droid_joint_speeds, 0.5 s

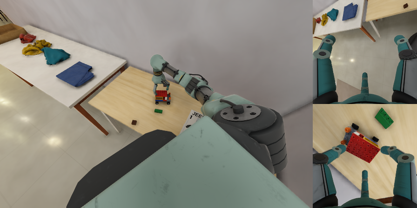R joints 46 37 -37 71 93 -127 7, 537 -389 145, -6 -8 -100, 60 80 -10, 91, tips 0 -58 146, 44 25 147, -44 26 147. L joints -31 67 74 122 -109 106 -143, 346 465 495, 66 -35 -66, -56 -82 -12, 142, tips 0 82 147, 71 -41 147, -71 -41 147. Torso joints 472. Base. Head -35 55. Camera 84 -40 757, 47 -33 -82, -57 -82 0

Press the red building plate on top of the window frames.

[0.01, -0.03, -0.03, -0.04, -0.03, -0.02, 0.01, 0.64, 0.000, 0.032, 0.000, -0.031, -0.017, 0.000, 0.031, -0.017, 0.000, 0.00, 0.00, 0.00, 0.00, 0.00, 0.00, 0.00, 0.00, 0.000, 0.000, 0.000, 0.000, 0.000, 0.000, 0.000, 0.000, 0.000, 0.000, 0.000, 0.000, 0.000, 0.00, 0.00]
